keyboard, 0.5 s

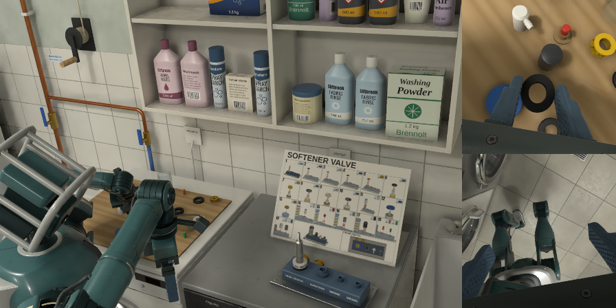R -196 747 911, 0 100 0, 20 0 -98, 110. L -441 996 1607, -11 82 57, 98 0 18, 38. Base. Camera 1092, -4 45 89, 100 9 0

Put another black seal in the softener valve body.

L> d107 r24 s60 e18 x3
